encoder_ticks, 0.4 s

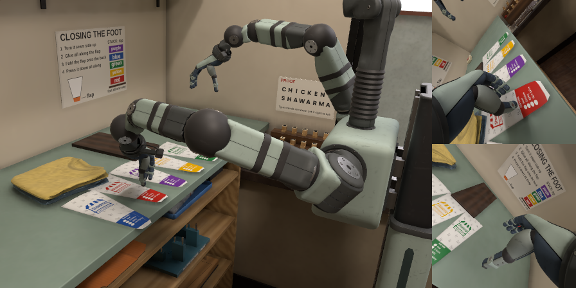R joints 156 -13 -24 78 -36 -38 23, 591 -198 1028, 0 1 -100, 100 0 0, 79, tips 13 -6 104, 18 86 105, 3 86 105, -10 86 102. L joints 124 40 53 79 39 -47 -106, 560 191 848, 1 -1 -100, -26 96 -1, 26, tips 13 -20 104, 18 -59 105, 4 -59 105, -10 -59 102. Torso joints 535. Base. Camera -28 1012 1331, 40 -85 -35, -90 -44 4
3826,1895,1771,2941,1638,1617,2311,79,13,-6,104,18,86,105,3,86,105,-10,86,102,3457,2500,2646,2942,2492,1515,847,26,13,-20,104,18,-59,105,4,-59,105,-10,-59,102,535,0,0,2048

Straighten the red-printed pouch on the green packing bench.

3826,1896,1770,2941,1638,1617,2310,80,13,-6,104,18,86,105,3,86,105,-10,86,102,3457,2499,2646,2942,2492,1516,848,26,12,-20,105,18,-59,105,4,-59,105,-10,-60,102,535,0,0,2048
